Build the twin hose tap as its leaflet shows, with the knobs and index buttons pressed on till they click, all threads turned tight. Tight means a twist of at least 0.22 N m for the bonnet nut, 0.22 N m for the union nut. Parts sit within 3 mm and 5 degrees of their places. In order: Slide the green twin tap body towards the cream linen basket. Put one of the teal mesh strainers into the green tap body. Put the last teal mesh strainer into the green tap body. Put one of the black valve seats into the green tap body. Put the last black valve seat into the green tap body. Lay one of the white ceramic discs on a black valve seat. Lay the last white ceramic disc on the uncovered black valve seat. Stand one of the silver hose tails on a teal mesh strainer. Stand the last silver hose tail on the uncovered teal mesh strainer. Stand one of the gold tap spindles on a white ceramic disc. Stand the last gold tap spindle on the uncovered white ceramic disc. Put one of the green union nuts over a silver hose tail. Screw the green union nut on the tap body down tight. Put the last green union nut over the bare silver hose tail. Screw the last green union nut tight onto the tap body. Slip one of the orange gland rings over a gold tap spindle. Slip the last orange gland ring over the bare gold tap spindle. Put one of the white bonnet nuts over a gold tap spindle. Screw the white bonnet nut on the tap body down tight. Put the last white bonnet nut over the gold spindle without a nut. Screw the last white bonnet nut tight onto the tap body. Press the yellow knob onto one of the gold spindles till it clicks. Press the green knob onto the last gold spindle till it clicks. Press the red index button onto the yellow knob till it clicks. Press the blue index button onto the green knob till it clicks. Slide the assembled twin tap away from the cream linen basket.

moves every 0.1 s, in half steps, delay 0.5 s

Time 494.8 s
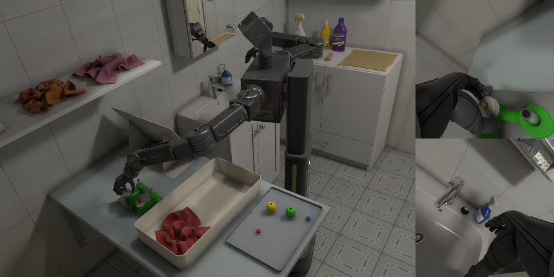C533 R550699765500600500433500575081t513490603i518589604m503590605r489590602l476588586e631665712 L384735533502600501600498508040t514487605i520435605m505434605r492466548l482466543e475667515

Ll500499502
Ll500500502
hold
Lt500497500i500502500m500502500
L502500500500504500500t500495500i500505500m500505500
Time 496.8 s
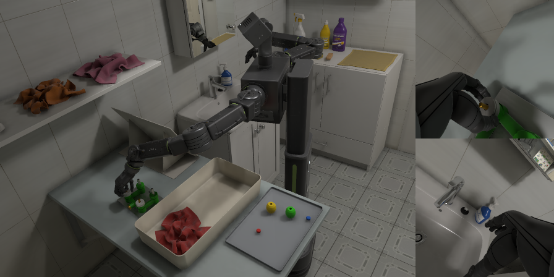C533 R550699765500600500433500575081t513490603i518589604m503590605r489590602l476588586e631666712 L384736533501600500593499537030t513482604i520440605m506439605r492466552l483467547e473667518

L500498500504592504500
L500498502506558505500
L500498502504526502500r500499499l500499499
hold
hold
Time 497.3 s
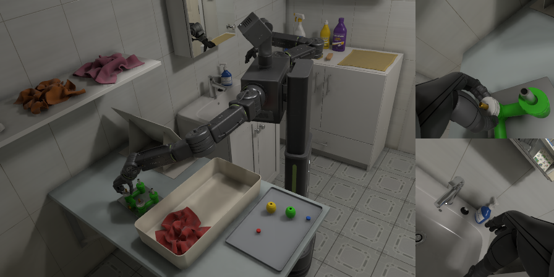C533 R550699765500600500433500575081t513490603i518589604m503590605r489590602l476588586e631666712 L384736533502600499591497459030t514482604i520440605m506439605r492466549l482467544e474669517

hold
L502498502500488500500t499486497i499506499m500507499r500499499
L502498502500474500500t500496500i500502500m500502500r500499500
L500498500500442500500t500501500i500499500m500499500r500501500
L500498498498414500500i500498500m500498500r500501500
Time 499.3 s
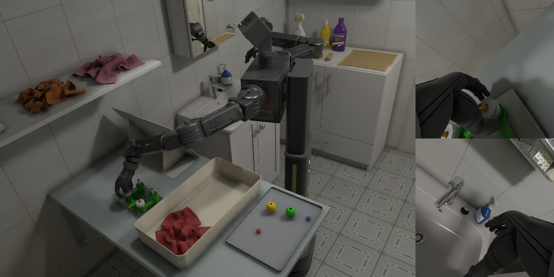C533 R550699766500600500433500575081t513490603i518589604m503590605r489590602l476588586e631665712 L383735533499600501559499581041t513488605i520435605m506434605r492467552l482467546e465665526

L502498498500504500500t499495500i500505500m499506500
L504500498500508500500t500495500
L504500498500510500500t500495500i500505500m500506500
L502500498500510500500t500498499i499501500m500502499
L502498498500514500500t500491498i499504499m500505498r500500499l500500499
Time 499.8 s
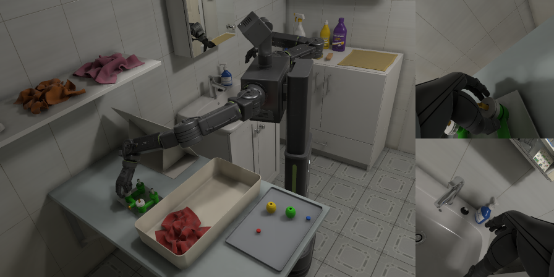C533 R550699765500600500433500575081t513490603i518589604m503590605r489590602l476588586e631665712 L384735533500600500549500587041t513488605i520435605m506434605r492467554l482467548e463666529

L502500500500526500500t500484496i499508498m500508497r500500497l500500498
L502498500500562500500t500480495i499510498m500509497
L502498500502598500500i499509498m500509497l501500498
L504498498502626500500t500483496i499508498r500500498l501500498
L504500500502634500500t501482495i499509498r500500498
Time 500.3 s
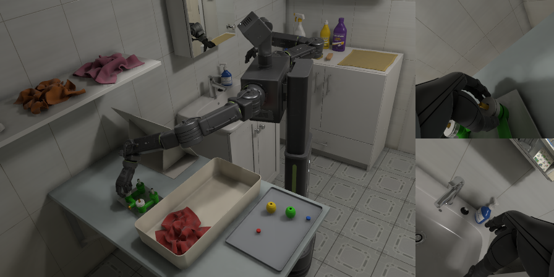C533 R550699765500600500433500575081t513490603i518589604m503590605r489590602l476588586e631665712 L384735533500600500553500585032t513484605i520439606m505439606r492467555l482467550e464666528

L504500500502626500500t501481495m500510497r500500498l500500498e534502466
L502498498502616502500i499510498r500500498l500500498
L502498498502608502500m500511497r500500498
L500498498502606504500
L500498500502604502500
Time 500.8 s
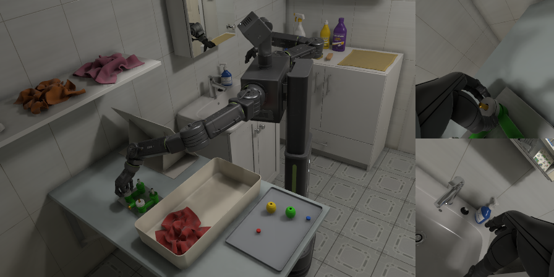C533 R550699765500600500433500575081t513490603i518589604m503590605r489590602l476588586e631665712 L384736533501600500587499550030t513482604i520440605m505439605r492467552l483467547e471666520

L500498500504580504500t500482495r499499499l500499499
hold
L502498502
L502498502500506500500
Lt499482496i499508499m500508498r500499499l500499499
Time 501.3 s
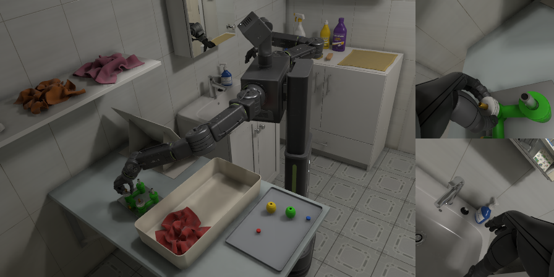C533 R550699765500600500433500575081t513490603i518589604m503590605r489590602l476588586e631665712 L384736533502600499595498468030t513481604i520439605m505439605r492467549l483467545e474668516

Lt499481495i499509498m500509497
Lr500499499
L502498500t499480495r500499499
Lt499483496i499507499m500508498
L502498500502490500500t500493499i500503500m500503500
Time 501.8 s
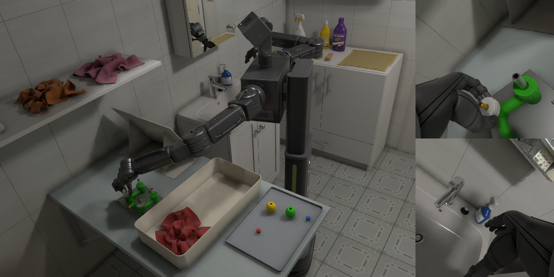C533 R550699765500600500433500575081t513490603i518589604m503590605r489590602l476588586e631665712 L384736533500600500578500437030t514482604i520440605m505440605r491466548l482466544e471671519

L500496500502478500500t501500500i500499500m500499500r500501501
L500498498500452500500t500501500i500499500
L502498498500426500500t501501500i500498500m500498500
L502498500500406500500t501502500i500497500m500498500
L502496502502398502500t500504500i500496500m500496500
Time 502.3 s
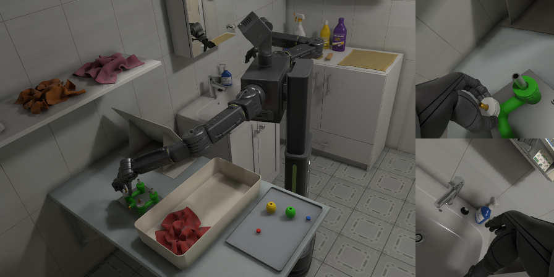C533 R550699765500600500433500575081t513490603i518589604m503590605r489590602l476588586e631665712 L384736533500600500577499437030t513483604i520440605m505440605r492465547l482465543e471671520

L500496502500394502500i500496500
L498496500500388504500i500498500
L498496498498384504500r500500503l500501501
L498496498498380504500t500499500i499500500l500501504e455494543
L498496498498380502500t500499500r500499504
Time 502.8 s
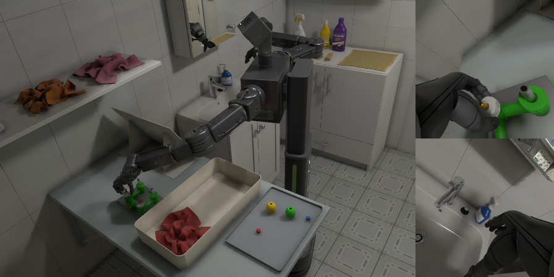C533 R550699765500600500433500575081t513490603i518589604m503590605r489590602l476588586e631665712 L384736533502600500595498470035t513485605i521437606m505437605r492466548l482465543e475668516

L500496498498380500500r500500504l501502503
L502498498498398500500r500501504l501501504
L504500500498434500500
hold
Lr500500501
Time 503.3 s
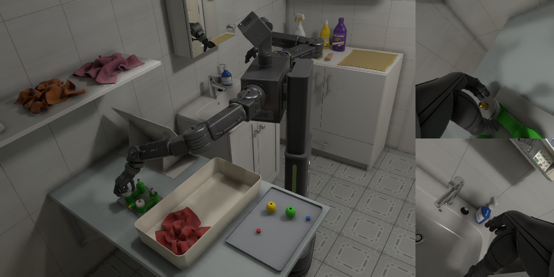C533 R550699765500600500433500575081t513490603i518589604m503590605r489590602l476588586e631665712 L384736533501600501588499547042t513488605i520434605m505434605r492466550l482466544e472666519

L504498498
hold
Lt500498500i500502500m500502500
L502500500500502498500t500495500i500505500m500505500
L502500498500506498500i500505500m500505500e498492500
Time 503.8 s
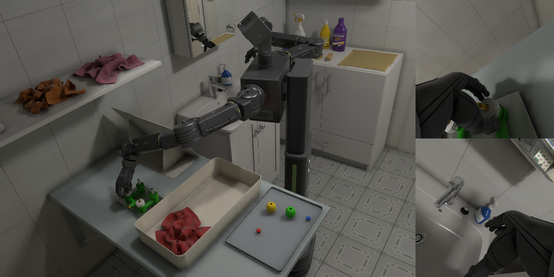C533 R550699766500600500433500575081t513490603i518589604m503590605r489590602l476588586e631665712 L384735533499600501544500590041t513488605i520434605m505434605r492467555l482467550e463667529

L502500498500510498500t500495500i500506500m500505500
L502500498500510500500t499500500i500506500m500503500
L502500498500512500500t500495499i500502499m500502499
L502500500500520500500t500486497i499506498m500506498r500500498l500500499
L502500500500542500500t501476493i499510497m500509496l500500498
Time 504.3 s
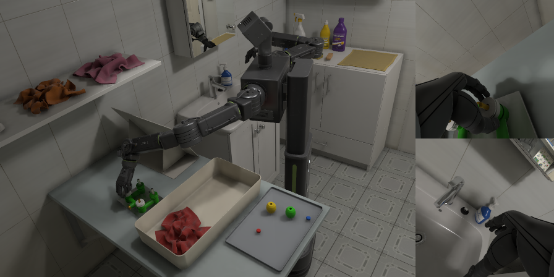C533 R550699765500600500433500575081t513490603i518589604m503590605r489590602l476588586e631665712 L384735533500600500543500590035t513485605i520437605m505437605r492466556l482467550e462667530

L502498500500564500500t501475493i499512498m500510497r500500497
L502498498500576500500t500483496i499509498m500507498l501500498
L502498498502574500500t500482496i499510498m500508498r500500498l501500498
L502498500502570500500t500479494i499511497m500509497r500500498
L502498500502568500500t499477493i499512497m500510497r500500498l500500498
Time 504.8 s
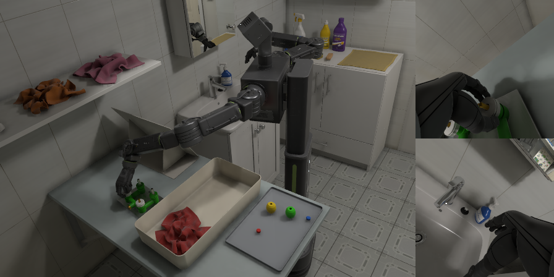C533 R550699765500600500433500575081t513490603i518589604m503590605r489590602l476588586e631665712 L384736533501600500553500585031t514483604i520439605m505440605r492466555l482467549e463666528

L502498500502568502500r500500498l500500498
L502498500502568502500r500500498
L502498500502566500500t497478493r500500498l500499498
L502498500500564500500
L502498502500554500500t495478494r500499499
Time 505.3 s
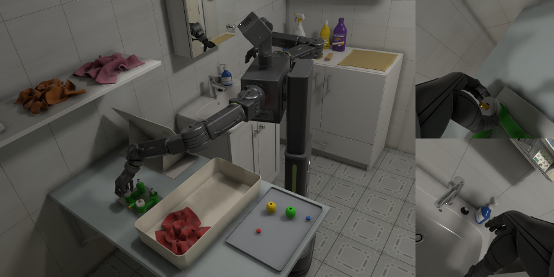C533 R550699765500600500433500575081t513490603i518589604m503590605r489590602l476588586e631665712 L384736533501600500587499549030t515482604i520440605m505440605r492467551l483467546e470666520

L502498502500542502500
L502498502500530502500t493478493r499499499l500499499
L502498502500490500500
Lt491478493m501508497r499499499
hold
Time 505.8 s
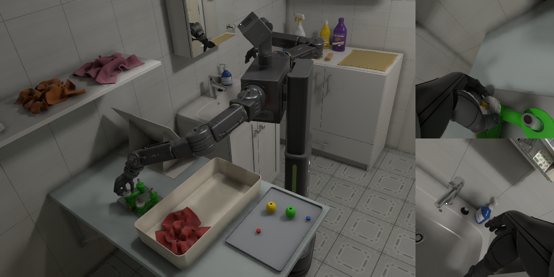C533 R550699765500600500433500575081t513490603i518589604m503590605r489590602l476588586e631665712 L384736533501600500600499504029t518481604i520439605m504441605r492467549l482466544e475667515

hold
hold
L502496502500510502500t494474491i499514496m501511496r500499500
L502496504500518502500t495470488i499517495m501513495
L502496504500524502500t495469488m501514495
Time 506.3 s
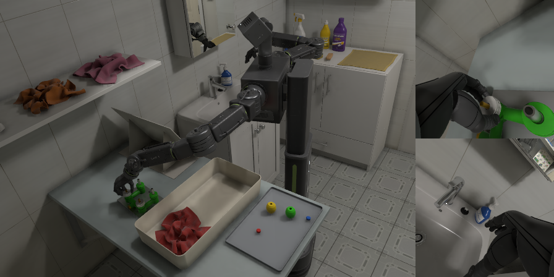C533 R550699765500600500433500575081t513490603i518589604m503590605r489590602l476588586e631665712 L384736533501600500600499498029t516482604i520439605m504441605r491465547l482465543e476667515

L502496504500526502500i498517495
L502496504500520500500
hold
L502498502500498500500
hold
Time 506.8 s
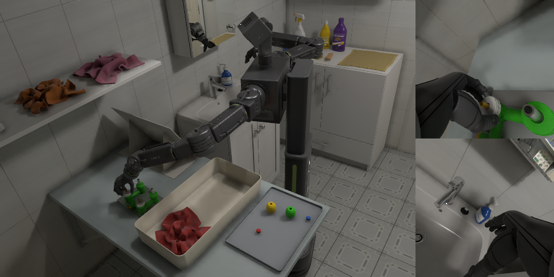C533 R550699765500600500433500575081t513490603i518589604m503590605r489590602l476588586e631665712 L384736533500600500600500494029t515482604i521440605m505441605r491464547l482465543e476667515

Lt494468487
hold
hold
L502496502t496474491i498513496m500511496
Lt497490498i499505499m500504499
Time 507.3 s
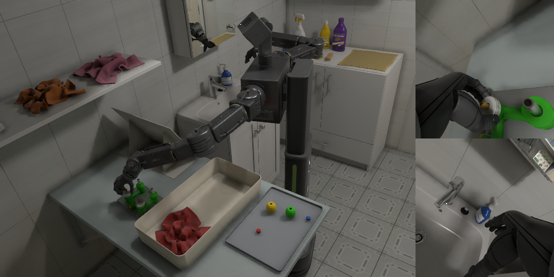C533 R550699765500600500433500575081t513490603i518589604m503590605r489590602l476588586e631665712 L384736533500600500599500487029t515482604i520440605m505441605r491464547l482465543e476668515

L502494502t500501500i500499500m500499500
L502492502t500501500
Lt499501500i500498500m501498500
Lt499501500i500498500m500498500
Lt499505500i500495500m500495500r500500501l500500501
Lt498505500m500495500l500501502
Lt498503500i500498500m501497500r500502505l500501502
Lt498500500r500501503l500501505
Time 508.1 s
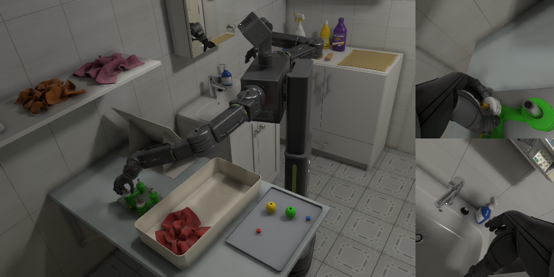C533 R550699765500600500433500575081t513490603i518589604m503590605r489590602l476588586e631665712 L384735533500600500599500488033t516484605i520439605m504439605r491464547l482465543e476668515

Ll500500503
Lr500500502l500500502
L504498498t500499500l500500501
hold
Lr500500502l501500501
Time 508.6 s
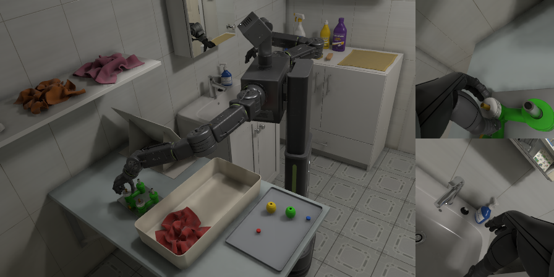C533 R550699765500600500433500575081t513490603i518589604m503590605r489590602l476588586e631665712 L384735533500600500599500487042t514489605i520434605m505434605r491465549l482466544e476667515

Ll501500501
Lr500500502
Ll500500501
hold
L502492500t500505500i500495500m500495500
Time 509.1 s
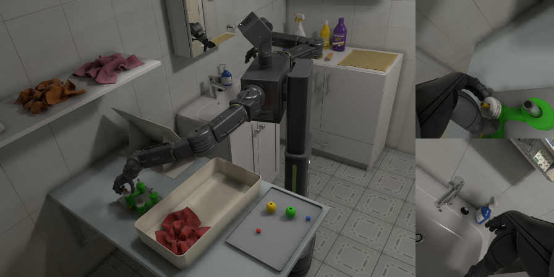C533 R550699765500600500433500575081t513490603i518589604m503590605r489590602l476588586e631665712 L384735533500600500599500487041t513488605i520434605m506434605r491466553l481467548e476667514

L502482500l500501501
L504468504
L509456511
L512444519
L517436530
L518436538
L519446540
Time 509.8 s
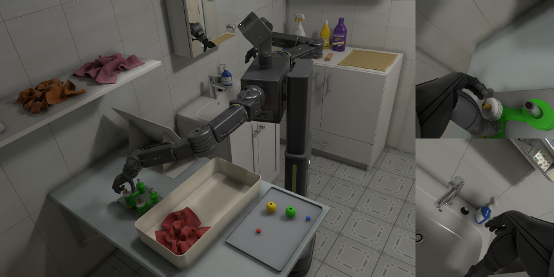C533 R550699765500600500433500575081t513490603i518589604m503590605r489590602l476588586e631665712 L384733533500600500599500487049t513492605i520430605m506430605r491466555l482467550e477667514

L516460532
L510478519
hold
hold
hold
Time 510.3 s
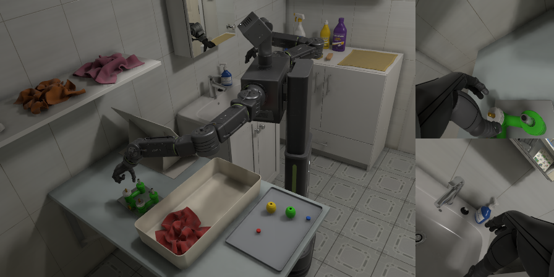C533 R550699765500600500433500575081t513490603i518589604m503590605r489590602l476588586e631665712 L387722538500600500599500487051t513492605i520429605m506429605r491466555l482468550e479665512

B500500501
B497499506
B492497516
B485494527
B479492538
B474489549
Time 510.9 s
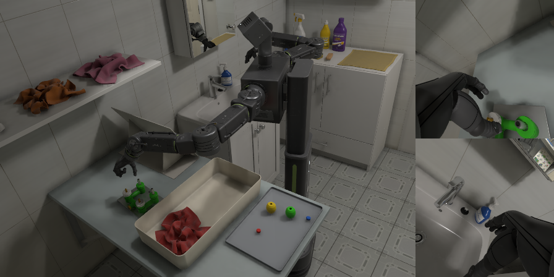C533 R550699765500600500433500575081t513490603i518589604m503590605r489590602l476588586e631665712 L388718542500600500599500487051t513492605i520429605m506429605r491466555l482468550e480665511

B470487558
B467485566
B464484571
B461483576
B460482579
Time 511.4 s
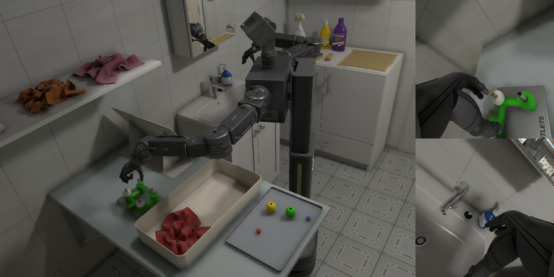C533 R545699764500600500428500569081t513490603i518589604m503590605r489590602l476588586e630665716 L400718529500600500600500495051t513492605i520429605m506429605r491466555l482468550e495665505

B459482580
B460482579
B461482576
B463483572
B466485566
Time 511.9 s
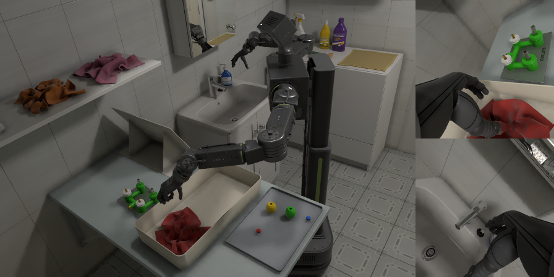C533 R528699757500600500413500550081t513490603i518589604m503590605r489590602l476588586e622665732 L446718493500600500598500519051t513492605i520429605m506429605r491466555l482468550e544665494

B470487558
B475490549
B480492540
B485494529
B491496517
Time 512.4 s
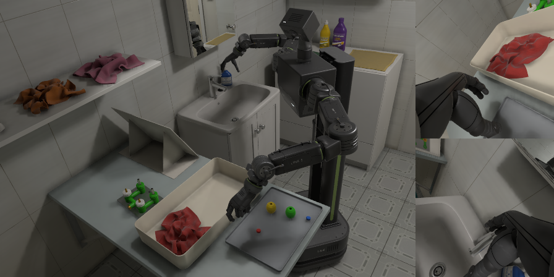C533 R513699744500600500403500523081t513490603i518589604m503590605r489590602l476588586e610665747 L509718468500600500589500546051t513492605i520429605m506429605r491466555l482468550e602665496

hold
hold
hold
hold
hold
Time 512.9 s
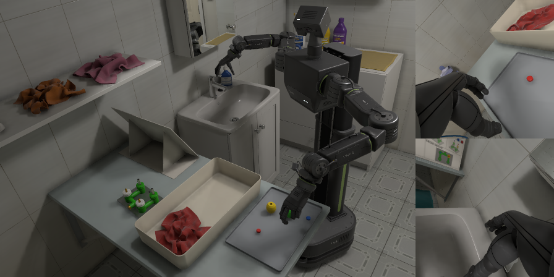C533 R506699735500600500400500506081t513490603i518589604m503590605r489590602l476588586e600665754 L549718462500600500579500561051t513492605i520429605m506429605r491466555l482468550e635665505

hold
hold
hold
L494504518
L485510539
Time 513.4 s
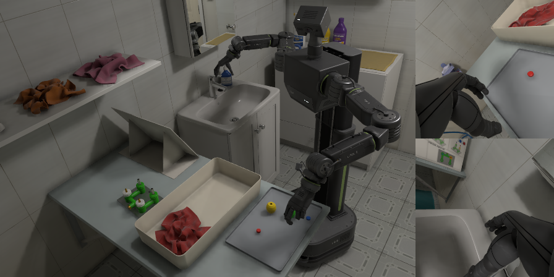C533 R505699734500600500400500505081t513490603i518589604m503590605r489590602l476588586e599665754 L551718461500600500579500562051t513492605i520429605m506429605r491466555l482468550e637665506

L474516568
L464522591
L457526607500502500500
L453532615
L455534611
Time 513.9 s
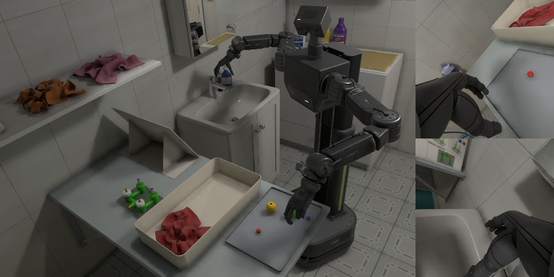C533 R505699734500600500400500505081t513490603i518589604m503590605r489590602l476588586e600665754 L551718462500600500579500562051t513492605i520429605m506429605r491466555l482468550e637665506

L460536602501502502500
L467538584
L476540567e464500495
L484538545e472502499
L491532527
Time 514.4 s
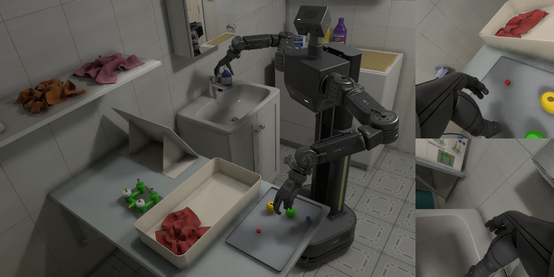C533 R505699734500600500400500505081t513490603i518589604m503590605r489590602l476588586e600665754 L543723480500600500579500561051t513492605i520429605m506429605r491466555l482468550e635665506

L497522515
hold
hold
L503500500
hold
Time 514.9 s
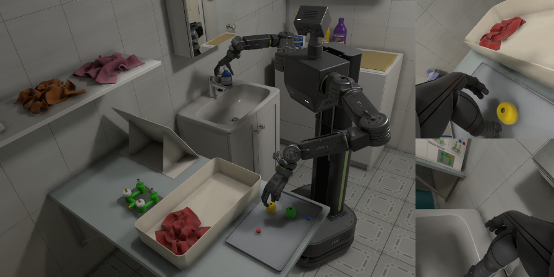C533 R505699734500600500400500505081t513490603i518589604m503590605r489590602l476588586e600665754 L536731497500600500579500561051t513492605i520429605m506429605r491466555l482468550e628666505

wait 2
L503514500
L503528500499502498500
L503538500
L502534499
L503528500500500500500
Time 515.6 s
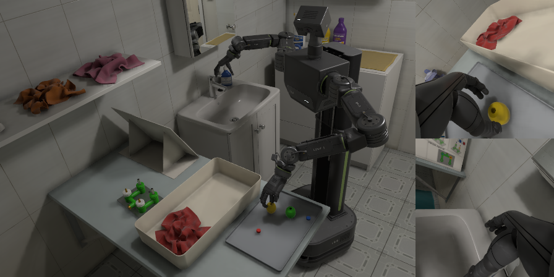C533 R505699734500600500400500505081t513490603i518589604m503590605r489590602l476588586e600665754 L535734499500600500579500561051t513492605i520429605m506429605r491466555l482468550e626667505

L501520502
hold
hold
hold
hold
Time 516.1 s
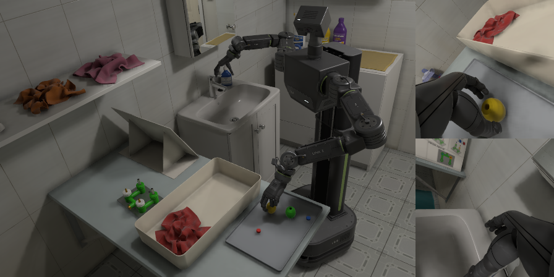C533 R505699734500600500400500505081t513490603i518589604m503590605r489590602l476588586e600665754 L536740499501600500580500560051t513492605i520429605m506429605r491466555l482468550e625669505

Lt500495500i500505500m500505500
hold
Lt500495500i500505500m500505500
Lt500496500i500505500m500505500
Lt500496500i500505500m500505500
Lt500496500i500505500m500505500
Lt499500500i500505500m500501500
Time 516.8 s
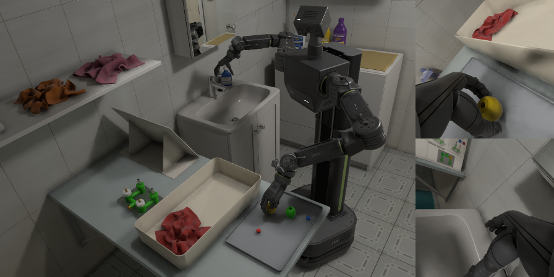C533 R505699734500600500400500505081t513490603i518589604m503590605r489590602l476588586e600665754 L535742499500600500580500560049t513492605i520430605m506430605r491466555l482468550e624670505

Lt500497500i500501500m500501500
Lt500492499i499502500m500503499r500500499l501499499
Lt501486497i499503499m500505498r500500497l501500498
L503494500i499505499m500506498l501500498
L502486499t501487497i499507498m500508498l501500498
